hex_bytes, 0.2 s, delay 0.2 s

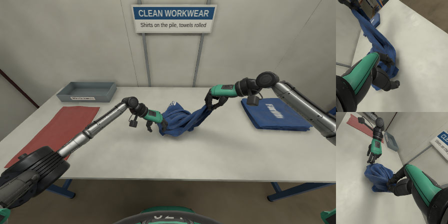R 192 369 399, -15 98 11, -84 -18 51, 0, tips 12 36 125, 23 45 124, 7 50 126, -10 43 56, -22 42 51. L -61 532 393, 0 100 1, -99 1 -11, 52, tips 15 -13 124, 24 -80 125, 6 -80 125, -10 -40 66, -21 -39 60. Base. Head 0 43. Camera 1407, 0 71 71, 100 0 0

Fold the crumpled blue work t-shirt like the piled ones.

7A68117707B77E9837FFF800800800800800800800800800800800800800800800800800800800800800760800800800800800800800800800800800800800800800800800800800800
